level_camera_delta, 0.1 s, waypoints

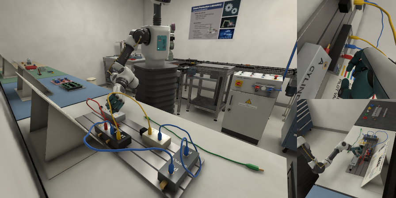R -192 300 578, -68 62 -39, 53 4 -85, 8, tips 18 30 105, 18 63 107, 7 44 74, -10 40 65, -21 39 59. Base. Camera 385, 0 38 92, 100 0 0

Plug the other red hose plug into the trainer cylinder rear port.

R490501511502516489504t499497501i499503501m500500501r500500501l500500501 B501500500
